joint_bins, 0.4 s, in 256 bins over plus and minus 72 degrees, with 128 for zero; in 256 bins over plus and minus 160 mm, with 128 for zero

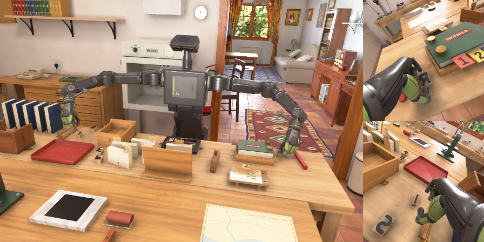R joints 89 72 -95 55 130 -60 -36, 532 -525 58, 0 31 -95, 98 20 7, 31, tips 16 15 107, 16 78 108, 6 43 74, -10 40 66, -22 39 59. L joints 97 80 -115 57 141 -51 -38, 475 590 15, 4 -32 -95, -100 1 -4, 31, tips 16 -15 107, 16 -78 108, 6 -43 74, -10 -40 66, -21 -39 60. Torso joints 379. Base. Camera 1780 324 643, -92 -18 -36, -21 98 3

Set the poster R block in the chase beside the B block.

128 128 128 128 128 128 128 82 128 128 128 128 128 128 128 128 128 128 128 128 128 128 128 126 127 128 128 130 129 127 79 128 126 128 129 130 128 128 128 128 128 128 128 128 128 128 128 128 128 128
